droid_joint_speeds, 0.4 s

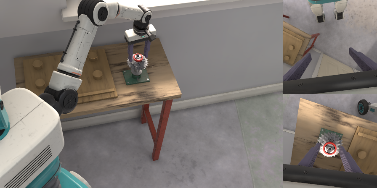R joints -23 130 -83 75 22 55 111, 96 -748 148, 0 0 -100, 49 87 0, 66. L joints 141 3 -106 79 -38 91 -111, 371 -37 394, 0 0 -100, 0 100 0, 128. Torso joints 331. Camera -546 210 1403, 32 -51 -80, -79 -61 7

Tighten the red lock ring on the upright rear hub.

[0.08, 0.18, -0.13, -0.04, -0.02, 0.23, 0.01, 0.22, 0.00, 0.00, 0.00, 0.00, 0.00, 0.00, 0.00, 0.00, 0.000]
